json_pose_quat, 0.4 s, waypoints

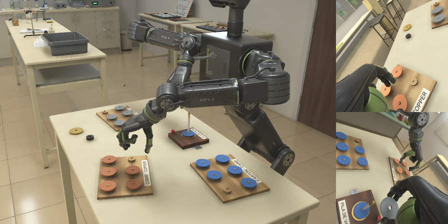R 320 89 153, 2 2 -100, 77 64 3, 40, tips 15 18 124, 24 74 125, 6 74 125, -10 41 60, -22 40 54. L 570 235 95, 1 -4 -100, -67 74 -4, 55, tips 15 -11 124, 24 -81 126, 6 -82 125, -9 -40 66, -21 -39 59. Base. Camera 907 1089 605, -43 -81 -39, -89 46 0
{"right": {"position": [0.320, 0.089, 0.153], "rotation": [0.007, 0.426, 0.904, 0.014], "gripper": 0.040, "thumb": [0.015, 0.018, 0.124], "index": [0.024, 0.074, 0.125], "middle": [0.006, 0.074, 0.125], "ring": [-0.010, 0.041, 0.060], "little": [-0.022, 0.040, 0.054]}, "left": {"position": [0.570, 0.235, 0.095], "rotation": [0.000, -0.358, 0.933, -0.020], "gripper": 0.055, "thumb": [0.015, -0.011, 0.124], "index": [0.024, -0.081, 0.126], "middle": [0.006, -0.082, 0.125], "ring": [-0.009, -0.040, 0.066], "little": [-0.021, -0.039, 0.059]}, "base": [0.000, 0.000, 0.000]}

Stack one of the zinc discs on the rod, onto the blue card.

{"right": {"position": [0.303, 0.117, 0.156], "rotation": [0.006, 0.426, 0.905, 0.016], "gripper": 0.026, "thumb": [0.015, 0.022, 0.124], "index": [0.023, 0.072, 0.125], "middle": [0.006, 0.071, 0.124], "little": [-0.021, 0.040, 0.054]}, "left": {"position": [0.639, 0.266, 0.074], "rotation": [0.003, -0.488, 0.873, -0.018], "index": [0.024, -0.082, 0.126], "ring": [-0.010, -0.041, 0.066]}}
